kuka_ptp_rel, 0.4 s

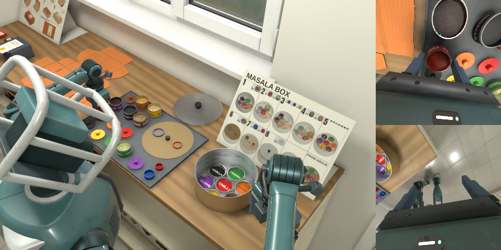R joints 115 49 -92 98 -71 105 -129, 442 -237 290, 0 0 -100, 0 -100 0, 110. L joints -42 63 52 93 70 -97 4, 253 623 45, 0 0 -100, 37 -93 0, 66. Torso joints 398. Base. Camera 86 -553 1035, 31 65 -69, 90 -43 0

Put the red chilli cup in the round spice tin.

L: PTP_REL {A1 0.13, A2 -0.20, A3 -1.05, A4 -0.32, A5 -0.23, A6 1.02, A7 -0.10}
